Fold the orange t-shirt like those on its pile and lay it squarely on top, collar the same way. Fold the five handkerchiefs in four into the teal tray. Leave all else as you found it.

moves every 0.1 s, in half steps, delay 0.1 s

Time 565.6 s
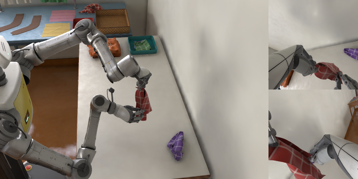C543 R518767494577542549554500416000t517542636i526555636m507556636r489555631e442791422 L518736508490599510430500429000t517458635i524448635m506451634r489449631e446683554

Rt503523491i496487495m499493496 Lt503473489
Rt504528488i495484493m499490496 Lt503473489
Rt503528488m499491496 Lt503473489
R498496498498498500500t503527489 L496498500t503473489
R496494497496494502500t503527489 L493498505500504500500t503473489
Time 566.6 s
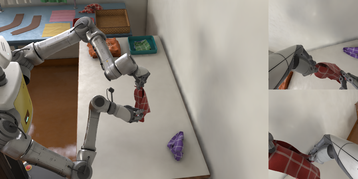C543 R517765492569549553562498422000t518545635i527554636m506555636r489551631e443789417 L515736511491599510425500433000t517458635i524448635m506451634r489449631e444683560

R493482491489482509500t503526489e517478476 L486500514498512498500t503473489
R491484493489482511500t503526489e517478476 L484500516500512500500t503473489
R491486491489482511500t503526489 L484502514500512500500t503473489
R491486493489482509500t503526489 L484502514498510500500t503473489
R491486495489482509500t503526489 L484502514498510500500t503473489
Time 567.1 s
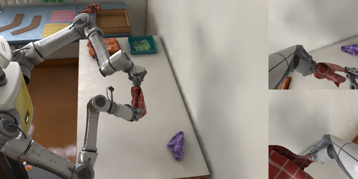C543 R514761490552562558576497435000t518546635i527554636m506555636r489551631e447784410 L511737515493599510418500443000t517458635i524448635m506450635r489449631e440683570

R489484495489482509500t503525489 L484500516498512500500t503473489
R489486495489482509500t503525489 L482500516498512500500t503473489
R490486497489482511500t503525489 L482502514500512498500t503473489
R490488499489482509500t503525489 L482504514500510498500t503473489
R490488499489484507500t503525489 L482506516498510500500t503473489e487502526
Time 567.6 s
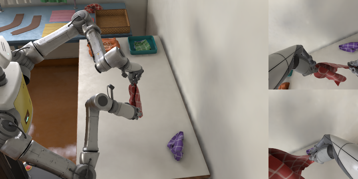C543 R511759489538571559585499448000t518546635i527554636m506555636r489551631e450779408 L508737519495599509412500452000t517458635i524448635m506450635r489449631e438683577

R488488499487484508500t503525489 L482506516498510500500t503473489
R486486502485484506500t503525489e519466492 L482506516498510500500t503473489
R488486503484484504500t503525489 L482508514498512500500t503473489
R488488503484484504500t503525489 L482510514498512500500t503473489
R486488504484484504500t503525489 L480512515500510500500t503473489
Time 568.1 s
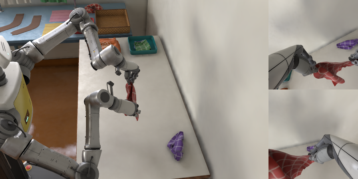C543 R508756489524581554592498461000t518547635i527555636m506556636r489551631e454772406 L504740523496600508408499461000t517458635i524448635m506450635r489449631e433684585

R486488504484484504500t503525489 L480512515500510500500t503473489
R487488506484484504500t503525489 L480512515498510500500t503473489
R487490506485484506500t503525489 L480510515498512500500t503473489
R485490506485484506500t503525489e516468498 L480510515498512500500t503473489
R484490504484484504500t503525489e518454486 L479512513498510500500t503473489
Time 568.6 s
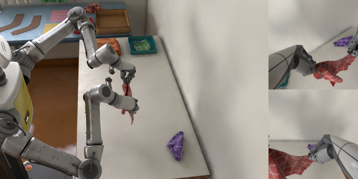C543 R505754491513589544597497476000t518547635i527555636m506556636r489551631e458765406 L499743527497600508404500471000t517458635i524448635m506450635r489449631e429686593

R484490504484484504500t503525489e520444479 L479510513500510500500t503473489
R482492504484482504500t503525489e518442482 L479510509500510500500t503473489
R482494504484482504500t503525489e516442484 L479510509498510500500t503473489
R482494504484484504500t503525489e514440484 L479510511498508500500t503473489
R480494504484484502500t503524489e512440486 L479510511500508500500t503473489
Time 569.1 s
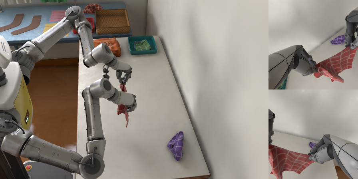C543 R500753492504595531600498492000t518547635i527555636m506556636r489551631e463751402 L494747531498600507402499480000t517458635i524448635m506450635r489449631e424689600

R478496505484484502500t503525489e511444489 L479510509500508500500t503473489
R478498505484484500500t503524489e509450495 L477510507500508500500t503473489
R476496505484484498500t503524489e508456501 L477508507500508500500t503473489
R474496505484484500500t503524489e506456501 L477508509500508500500t503473489
R474498505484484500500t503524489e506452501 L477510507500508500500t503473489
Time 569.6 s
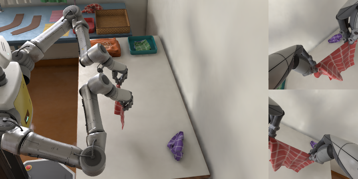C543 R495753493500599516600499507000t518547635i527555636m506556636r489551631e466736400 L488750533499600507401500488000t517458635i524448635m506450635r489449631e419690605

R474498505484484498500t503524490e505460505 L477510507500508500500t503473489
R476498503486486500500t503524490e505460509 L478510505500506502500t503473489
R478496503488488499500t503524490e502462502 L482506504500506500500t503473489
R484498500492492499500t503524489e503476506 L486504502t503473489
R492496499496496500500t503524489e500486500 Lt503473489
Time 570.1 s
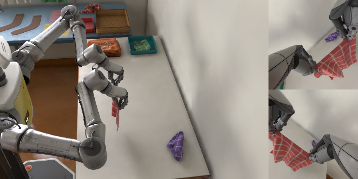C543 R488753494500600501598500521000t518547635i527555636m506556636r489551631e468723401 L483753535499600507400500495000t517458635i524448635m506450635r489449631e415692610

Rt503524489 Lt503473489
R500498496500500500500t503524490 Lt503473489
Rt503524490 Lt503473489
Rt503524490 Lt503473489
R498498498t503524489 Lt503473489
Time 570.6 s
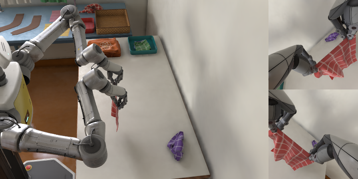C543 R488753494500600500598500522000t518547635i527555636m506556636r489551631e467722401 L482753535499600507400500495000t517458635i524448635m506450635r489449631e415692610

Rt503524489 Lt503473489
Rt503524489 Lt503473489
Rt503524490 Lt503473489
Rt503524490 Lt503473489
Rt503524490 Lt503473489
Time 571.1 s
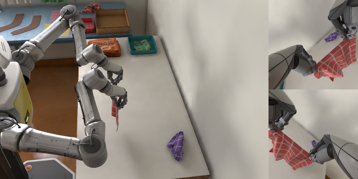C543 R488753494500600500598500522000t518547635i527555636m506556636r489551631e468722401 L482753535499600507400500495000t517458635i524448635m506450635r489449631e415692610

Rt503524489 Lt503473489
Rt503524489 Lt503473489
Rt503524489 Lt503473489
Rt503524490 Lt503473489
Rt503524490 Lt503473489
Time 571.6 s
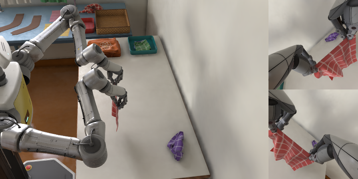C543 R488753494500600500598500522000t518547635i527555636m506556636r489551631e468723401 L482753535499600507400500495000t517458635i524448635m506450635r489449631e415692610

Rt503524490 Lt503473489
Rt503524489 Lt503473489
Rt503524489 Lt503473489
Rt503524489 Lt503473489
Rt503524490 Lt503473489
Rt503524490 Lt503473489
Rt503524490 Lt503473489
Rt503524489 Lt503473489
Rt503524489 Lt503473489
Rt503524489 Lt503473489
Rt503524489 Lt503473489
Rt503524490 Lt503473489
Rt503524490 Lt503473489
Rt503524490 Lt503473489
Rt503524489 Lt503473489
Rt503524489 Lt503473489
Rt503524489 Lt503473489
Rt503524489 Lt503473489
Rt503524490 Lt503473489
Rt503524490 Lt503473489
Rt503524490 Lt503473489
Rt503524489 Lt503473489
Rt503524489 Lt503473489
Rt503524489 Lt503473489
Rt503524489 Lt503473489
Rt503524490 Lt503473489
Rt503524490 Lt503473489
Rt503524490 Lt503473489
Rt503524489 Lt503473489
Rt503524489 Lt503473489
Rt503524489 Lt503473489
Rt503524489 Lt503473489
Rt503524490 Lt503473489
Rt503524490 Lt503473489
Rt503524490 Lt503473489
Rt503524489 Lt503473489
Rt503524489 Lt503473489
Rt503524489 Lt503473489
Rt503524489 Lt503473489
Rt503524490 Lt503473489
Rt503524490 Lt503473489
Rt503524490 Lt503473489
Rt503524489 Lt503473489
Rt503524489 Lt503473489
Rt503524489 Lt503473489
Rt503524489 Lt503473489
Rt503524490 Lt503473489
Rt503524490 Lt503473489
Rt503524490 Lt503473489
Rt503524489 Lt503473489
Rt503524489 Lt503473489
R496498499t503524489 L496498500t503473489
R487500508t503524489 L487500510498500500500t503473489
R476502517t503524490 L476502519t503473489
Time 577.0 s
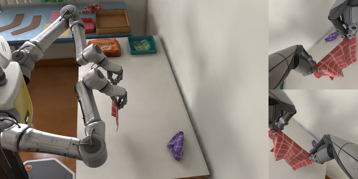C543 R487753494500600500598500522000t518547635i527555636m506556636r489551631e468723401 L482753536499600507400500495000t517458635i524448635m506450635r489449631e414692610

R465506524t503524490e507490523 L465506526496502500500t503473489
R459512529t503524490e505478526 L459512529494502499500t503473489
R461518525t503524489e505488524 L459518527494500499500t503473489
R466522516t503524489e504506520 L466522520494500501500t503473489
R477518507t503524489e503510512 L477518511496500500500t503473489
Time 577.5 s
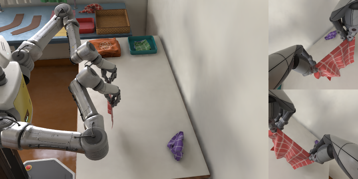C543 R478757501500600500598500522000t518547635i527555636m506556636r489551631e469720407 L473757543500600502400500496000t517458635i524448635m506450635r489449631e404694617

R488514499t503524489 L486512502498500500500t503473489
R490510497t503524490 L491510493498502500500t503473489e498492498
R490510497t503524490e500502500 L494512487t503473489e501436478
R490510497502500500500t503524490e500496500 L491512493t503473489e495390458
R490514497t503524489e500492498 L489512505t503473489e488380449
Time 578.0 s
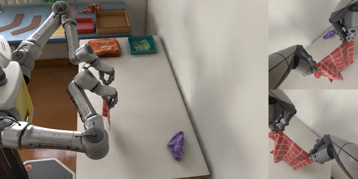C543 R475761502500600500598500522000t518547635i527555636m506556636r489551631e469721409 L470761542500600500400500497000t517458635i524448635m506450635r489449631e401690618

R488528497t503524489e500498498 L485524508500498500500t503473489e498408450
R492540497500500500500t503524489e500514498 L489538505500500500500t503473489e516458466
R508544499t503524489e500526496 L504544503500504502500t503473489e527510491
R522542501t503524490 L519542504500506502500t503473489e529542508
R527538503t503524490 L527540505500508500500t503473489e526552515
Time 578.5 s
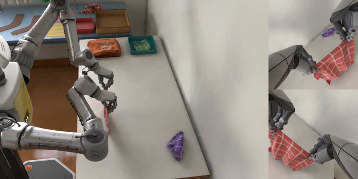C543 R476771502500600500598500522000t518547635i527555636m506556636r489551631e469724409 L470771544500600500400500499000t517458635i524448635m506450635r489449631e403675609

R528536501t503524490 L529536503500508500500t503473489e524548513
R530532500t503524489 L531532502500510500500t503473489e523538505
R532530500t503524489 L532530502500510498500t503473489e524528499
R534530500t503524489 L535530504500510498500t503473489
R536530502500500500500t503524489 L535530504500512500500t503473489
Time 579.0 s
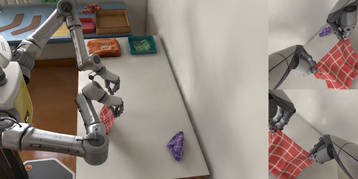C543 R484780503500600500598500522000t518547635i527555636m506556636r489551631e469729408 L478779544500600500400500507000t517458635i524448635m506450635r489449631e408683610

R534532502t503524490e496536502 L535532504500514502500t503473489e522536499
R534532502500500502500t503524490 L533532504500512502500t503473489e522542501
R534532502t503524490 L532532502500512500500t503473489e524534497
R532530502500500502500t503524489 L534532502500514500500t503473489
R532530500500500502500t503524489 L534532502500514502500t503473489
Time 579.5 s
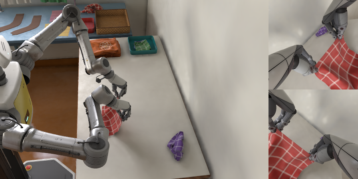C543 R494790505497600499598503522000t518547635i527555636m506556636r489551631e468736409 L489790545497600501402497521000t517458635i524448635m506450635r489449631e416691608

R534530500500500502500t503524489 L532532502500512502500t503473489
R534532502500500502500t503524490 L532530502500512502500t503473489
R534530502500500502500t503524490 L534530502500514504500t503473489
R534528502500500504500t503524490 L534530502500514504500t503473489
R536528502500500504500t503524489 L534530502502514502500t503473489
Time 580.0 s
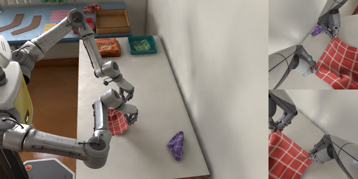C543 R503798506494600499597506522000t518547635i527555636m506556636r489551631e467740411 L497798546494600502405494532000t517458635i524448635m506450635r489449631e422694604

R536528502500500502500t503524489 L534530502502514502500t503473489
R536528502500500502500t503524489 L534528502502514504500t503473489e536516465
R536528502500502504500t503524490 L536524502500514504500t503473489e536516463
R539526503499502504500t503524490 L538524501500512504500t503473489e539510455
R539524503498500502500t503524490 L538524501502512502500t503473489
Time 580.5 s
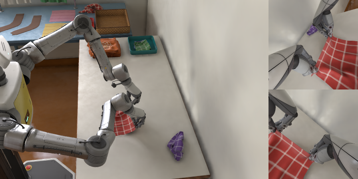C543 R513806507490599498597510521000t518547635i527555636m506556636r489551631e467743416 L507806547490599503411490544000t517458635i524448635m506450635r489449631e431697596

R538522501500500502500t503524489 L534524500504512501500t503473489
R530518500t503524489 L530516498504510501500t503473489
R526510499500500502500t503524489 L538506499503506496500t503473489e531506444
R524508501t503524490 L532502502504504498500t503473489e497564539
R531508506500500500500t503524490 L519510508503506506500t503473489e491584556
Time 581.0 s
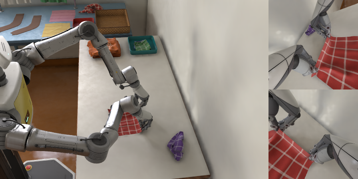C543 R523812508487599497597514521000t518547635i527555636m506556636r489551631e467745423 L519812547490599507415488552000t517458635i524448635m506450635r489449631e441699581

R537508508500500500500t503524490 L529506508500506504500t503473489
R543508505t503524489 L539506503500504500500t503473489
R544508501t503524489 L542506501t503473489
R545504503t503524489e496498547 L543504503502504498500t503473489
R545502505t503524490e494496551 L543504505t503473489
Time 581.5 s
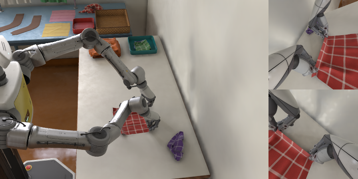C543 R533815510486599497597515521000t518547635i527555636m506556636r489551631e466746430 L528814549488599507417486555000t517458635i524448635m506450635r489449631e442712584

R539500503t503524490 L537502504t503473489
R528498501t503524490 L526500501500502500500t503473489
R514496500t503524489 L512496501t503473489
Rt503524489 L502496498t503473489
Rt503524489 L498496498502500498500t503473489
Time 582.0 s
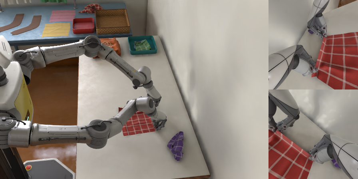C543 R542815511486599497597514521000t518547635i527555636m506556636r489551631e465745439 L536815551488599507419486556000t517458635i524448635m506450635r489449631e445722579

R498496496t503524490 Lt503473489
Rt503524490 Lt503473489
Rt503524490 Lt503473489
Rt503524489 Lt503473489
R496498497t503524489 L496496497t503473489
R495498495t503524489 L495496493t503473489
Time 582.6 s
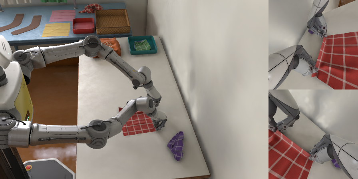C543 R542815511487599497597514521000t518547635i527555636m506556636r489551631e465745439 L536815550489599508418486556000t517458635i524448635m506450635r489449631e445722579

Rt503524490 Lt503473489
Rt503524490 Lt503473489
Rt503524490 Lt503473489
Rt503524489 Lt503473489
Rt503524489 Lt503473489
Rt503524489 Lt503473489
R500496498t502519492i496488495m500495497r500504501 L500498498500498500500t502478491i498509496m500502498r500496501
R504498498t499500498i499505500m500508499r500509500 L504498500500494500500t500496497i501491502m501488501r500491500
R506498499t496480500i498520500m500522500r500521501 L506498499500492498500t497515499i501477501m501476501r500479501
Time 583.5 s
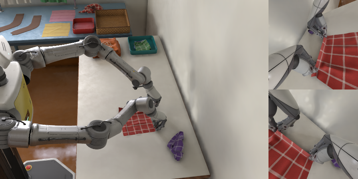C543 R542815511487599497597514521000t518547635i527555636m506556636r489552632e465745439 L536815550489599508418486556000t517458635i524448635m506449635r489448631e445722579

R506498499t496474500i499523500m500518500r500524501 L506498499500492498500t497520499i502473501m500471502r500477500
R506498499500500498500t496475500i499521499m500517500r500516499 L506498499500492498500t496522500i500477498m500481500r500484500
R508498499t498488499i499510499m500507499r500511499 L508498499500490498500t498511500i500489499r500489499
R508498499t499496500r500505499 L508500499500490498500
R506500499502500498500m500501500 L506500499500492500500
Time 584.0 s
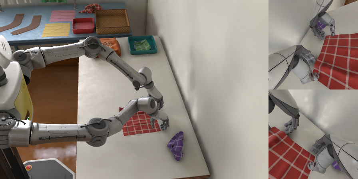C543 R545815511487599497597513521043t514521634i525581635m506580635r489579631e464745444 L540815550489599506413488548044t514479634i525419636m507420636r489421631e446723577

R506500497 L506498501500492500500t500499500
R508498497t500501500i500499500 L506498501500492498500
R506498499 L506498499502492498500
R504498500500500498500 L506498499502492498500
R506498497 L506498499500490498500e511508476
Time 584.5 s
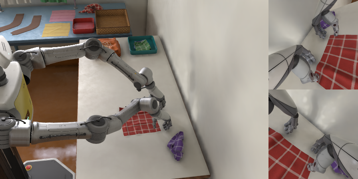C543 R547816512488599498597513522043t514521634i525580635m506580635r489581631e463746447 L542816551489599505410488542043t514479634i525419636m507420636r489419631e447723575

R506498497 L506498499500490498500
R506498499 L508498499500492498500
R506496497500500498500 L506498499500492498500
R504498498 L506498499500492498500
R504498498 L506498499500492500500
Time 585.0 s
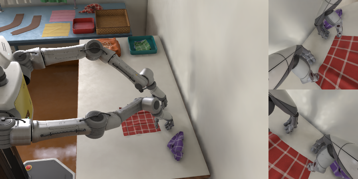C543 R551816512489599497597512521043t514521634i525580635m506580635r489581631e460746457 L545816552490599503406489533043t514479634i525419636m507420636r489419631e448723571

R498496496502500498500 L502500500502492500500
R494494497
R491494493500500498500
hold
hold
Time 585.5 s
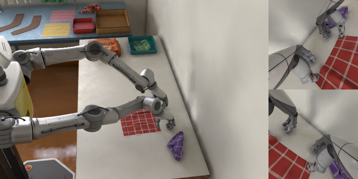C543 R553816512489599498597511522043t514521634i525580635m506580635r489581631e457746463 L546816552490599503405489529043t514479634i525419636m507420636r489419631e449724569

hold
R489480493500500498500 L496476499500494496500
R487460494501500494500 L494458499499488494500
R484448488503500492500e535478409 L490446497499484492500
R476450487503498492500e525478428 L483448496499480490500e497432490
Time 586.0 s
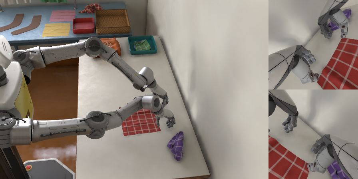C543 R552811512493600498597508522043t514521634i525580635m506580635r489581631e462745452 L546811552493600502403492524043t514479634i525419636m507420636r489419631e449718570

R469456490503498494500e517494440 L473456497499478492500e494430487
R459468491501498496500 L457470497498480496500e488444503
R446474490502498498500 L437482494498482498500e471474558
R432480488502498498500 L418486492498480496500e456506602
R430486488502498498500 L422488491497482494500e456512588
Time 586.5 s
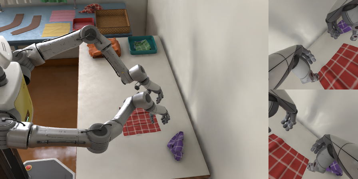C543 R540802510500600499597500523043t514521634i525580635m506580635r489581631e468742427 L534802551499600501400499503043t514479634i525419636m507420636r489419631e441700582

R440492491 L438490491498488496500e470510554
R463498492500500500500 L463494492498494500500
R485500494
L498500498
hold
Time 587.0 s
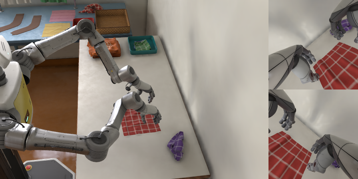C543 R531801508501600500597499524043t514521634i525580635m506580635r489581631e467743421 L526801550500600500400500498043t514479634i525419636m507420636r489419631e436701590

hold
hold
hold
R500498500
hold
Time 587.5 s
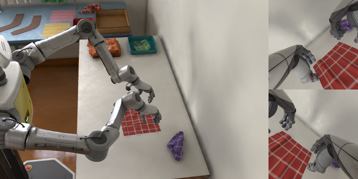C543 R531801509501600500597499524043t514521634i525580635m506580635r489581631e467743421 L525801550500600500400500498043t514479634i525419636m507420636r489419631e436701590

hold
hold
R483502496 L482502498500498500500
R469510496500498502500 L465508496500496500500
R459518497 L455516493500494500500
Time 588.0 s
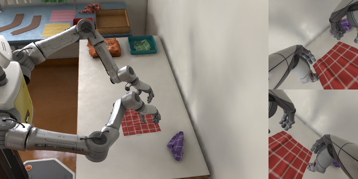C543 R530801509500600500597500524043t514521634i525580635m506580635r489581631e467743421 L523801550500600500400500497043t514479634i525419636m507420636r489419631e436701591

R457524495500498502500 L453522492500494500500
R465530494500496502500 L459530495500492500500
R475534497 L469534496500492500500
R484540498 L481540496e508530497
R490540499 L489542495
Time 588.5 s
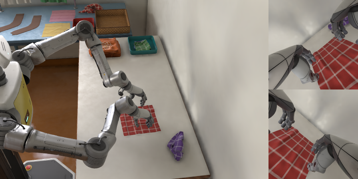C543 R521811508499600500596501526043t514521634i525580635m506580635r489581631e465750417 L513810549500600500401500490043t514479634i525419636m507420636r489419631e433708596

R494536497 L494538497
R498528496 L496532499
R498516498 L498516498
hold
L498496498500500500500
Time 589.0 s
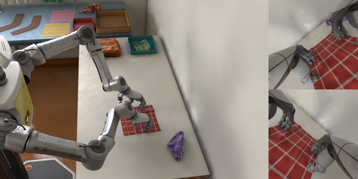C543 R520817508499600500596501526043t514521634i525580635m506580635r489581631e464754418 L513817549500600500400500490043t514479634i525419636m507420636r489419631e434714596

hold
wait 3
R500498498 L500498500
hold
hold
hold
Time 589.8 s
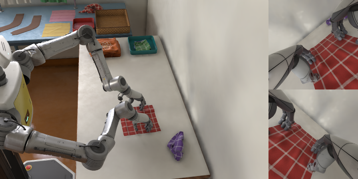C543 R520817508499600500596501526043t514521634i525580635m506580635r489581631e464754418 L513817549500600500400500490043t514479634i525419636m507420636r489419631e434714596

R498500498 L498500498
R498504498 L498502498
R498508498 L498504498
R498508498 L498506498
R498510496 L498508498
Ri500501500
